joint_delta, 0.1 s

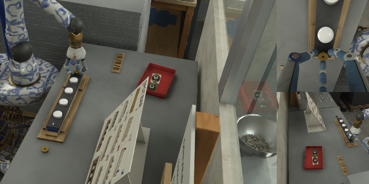R joints 39 -9 28 129 5 59 -167, 346 -44 71, 1 0 -100, -89 45 0, 33, tips 0 -24 147, 21 12 146, -21 12 147. Torso joints 408. Base. Camera 653 -1353 1110, 0 76 -65, 99 8 10

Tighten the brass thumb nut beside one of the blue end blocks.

R501500501500500500513490t500505500i496498501m505497500 B500500500
